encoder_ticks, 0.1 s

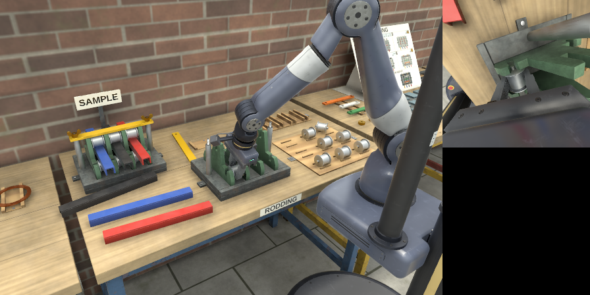R joints -55 35 100 -24 38 164, 354 330 56, 30 0 -95, 95 0 30, 33. Torso joints 484. Base. Camera -373 806 633, 75 -44 -50, -51 -86 0
1417,2447,3186,1776,2475,3912,33,484,0,0,2048

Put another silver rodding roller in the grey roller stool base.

1419,2448,3187,1781,2470,3908,48,484,0,0,2048
